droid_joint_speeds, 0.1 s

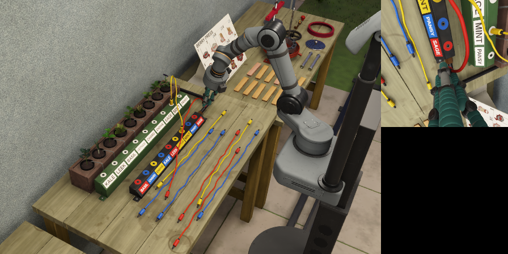R joints 32 -35 19 118 -20 33 -115, 580 -99 140, 25 -9 -96, 86 49 18, 17. Torso joints 755. Base. Camera -121 1398 1417, 35 -67 -66, -87 -49 3

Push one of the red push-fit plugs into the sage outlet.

[0.54, -0.46, 0.15, 0.18, 1.52, -0.95, -0.34, 0.95, 0.000, 0.000, 0.000, 0.00]
